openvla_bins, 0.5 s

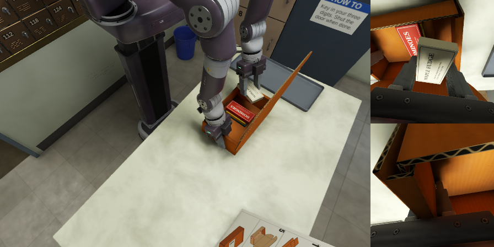R 149 74 761, 32 70 64, 67 -65 37, 17. L 253 -134 765, 18 75 63, 89 -40 22, 53. Base. Camera 1519, -1 -51 -86

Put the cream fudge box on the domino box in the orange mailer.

128 128 128 128 128 128 27 109 177 145 127 94 70 137 128 128 128
